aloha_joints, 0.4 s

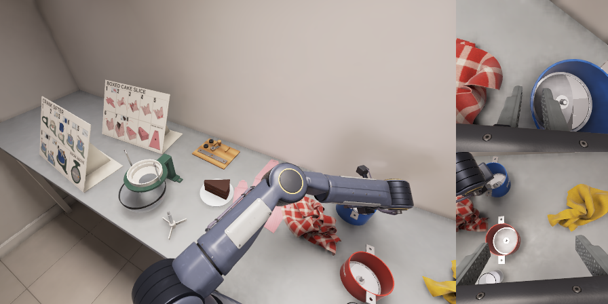R joints 83 39 125 104 119 -86 27, 423 -289 356, 49 9 -87, 18 -98 -1, 110. L joints -16 84 44 45 87 -85 99, 652 -47 77, 37 34 -86, 67 -75 0, 24. Torso joints 582. Base. Head 35 42. Camera 42 46 723, 61 43 -67, 57 -82 0
[-0.286, 1.457, 0.770, 0.785, 1.515, -1.475, 1.728, 0.22, 1.442, 0.678, 2.182, 1.808, 2.078, -1.500, 0.464, 1.00, 0.582, 0.000, 0.000, 0.000, 0.612, 0.732]

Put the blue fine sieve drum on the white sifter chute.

[-0.277, 1.483, 0.760, 0.788, 1.505, -1.449, 1.745, 0.22, 1.442, 0.677, 2.182, 1.808, 2.078, -1.500, 0.465, 1.00, 0.582, 0.000, 0.000, 0.000, 0.612, 0.732]
